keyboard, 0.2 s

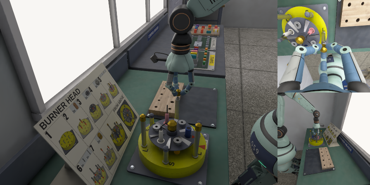R 122 392 656, 0 100 0, 79 0 61, 12, tips 0 -14 145, 12 7 145, -13 7 146. Base. Camera 1448, -3 51 86, 100 5 0

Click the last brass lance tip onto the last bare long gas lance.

> a1 f5 k2 j1 x12
